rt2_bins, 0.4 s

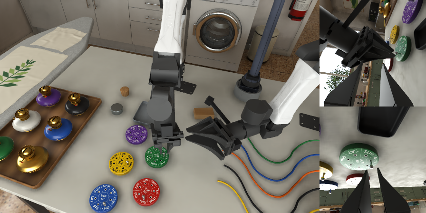R 408 -193 43, 44 24 -87, -50 87 -1, 18. L 355 -135 91, 71 -70 0, 1 1 -100, 36. Camera 743 -61 604, -64 -28 -72, -40 92 0

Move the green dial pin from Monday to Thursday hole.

0 128 129 117 129 129 129 194 128 128 128 128 128 128 132
